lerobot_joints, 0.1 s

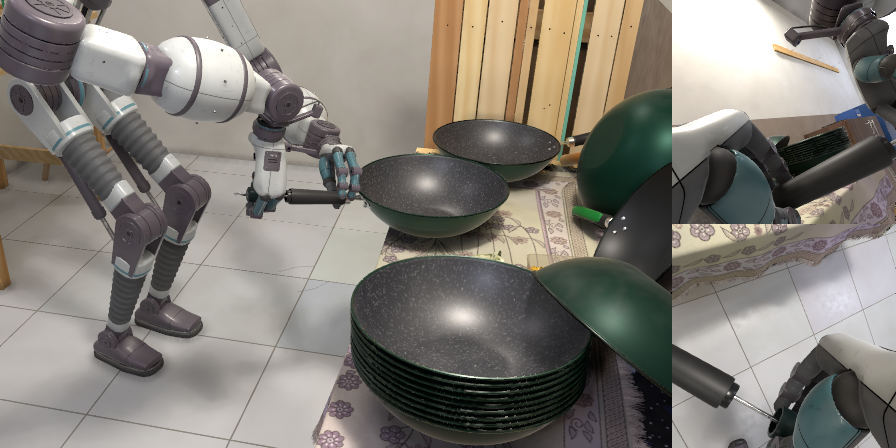R joints 106 55 -103 113 -99 80 -73, 525 -198 686, -58 40 -71, 40 -62 -67, 28, tips 21 31 153, 30 79 155, 6 80 154. L joints 40 29 -42 100 -46 5 88, 656 -55 652, 42 -67 -61, -58 32 -75, 23, tips 22 -37 153, 29 -80 154, 6 -81 154. Torso joints 374. Base. Camera 1251 -1411 1347, -36 81 -46, 91 42 2
{"right_j1.pos": 105.6, "right_j2.pos": 54.5, "right_j3.pos": -102.7, "right_j4.pos": 113.1, "right_j5.pos": -99.3, "right_j6.pos": 79.7, "right_j7.pos": -72.5, "right_grip.pos": 23, "right_thumb_x.pos": 20.7, "right_thumb_y.pos": 31.2, "right_thumb_z.pos": 153.2, "right_index_x.pos": 29.9, "right_index_y.pos": 78.8, "right_index_z.pos": 154.8, "right_middle_x.pos": 5.7, "right_middle_y.pos": 79.8, "right_middle_z.pos": 153.9, "left_j1.pos": 40.1, "left_j2.pos": 29.4, "left_j3.pos": -42.5, "left_j4.pos": 100.0, "left_j5.pos": -46.1, "left_j6.pos": 5.5, "left_j7.pos": 87.9, "left_grip.pos": 19, "left_thumb_x.pos": 21.5, "left_thumb_y.pos": -37.1, "left_thumb_z.pos": 152.8, "left_index_x.pos": 29.0, "left_index_y.pos": -80.0, "left_index_z.pos": 154.4, "left_middle_x.pos": 5.6, "left_middle_y.pos": -80.6, "left_middle_z.pos": 154.1, "t1.pos": 374.0, "forward.pos": 0.0, "left.pos": 0.0, "turn_left.pos": 0.0}

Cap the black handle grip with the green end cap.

{"right_j1.pos": 105.6, "right_j2.pos": 54.2, "right_j3.pos": -102.6, "right_j4.pos": 112.9, "right_j5.pos": -99.2, "right_j6.pos": 79.8, "right_j7.pos": -72.4, "right_grip.pos": 11, "right_thumb_x.pos": 23.7, "right_thumb_y.pos": 49.2, "right_thumb_z.pos": 149.2, "right_index_x.pos": 29.9, "right_index_y.pos": 66.7, "right_index_z.pos": 151.4, "right_middle_x.pos": 5.2, "right_middle_y.pos": 74.2, "right_middle_z.pos": 151.9, "left_j1.pos": 40.1, "left_j2.pos": 29.4, "left_j3.pos": -42.5, "left_j4.pos": 100.0, "left_j5.pos": -46.1, "left_j6.pos": 5.5, "left_j7.pos": 87.9, "left_grip.pos": 7, "left_thumb_x.pos": 24.5, "left_thumb_y.pos": -57.3, "left_thumb_z.pos": 146.7, "left_index_x.pos": 28.9, "left_index_y.pos": -65.2, "left_index_z.pos": 149.7, "left_middle_x.pos": 6.1, "left_middle_y.pos": -75.4, "left_middle_z.pos": 152.2, "t1.pos": 374.0, "forward.pos": 0.0, "left.pos": -0.1, "turn_left.pos": 0.0}
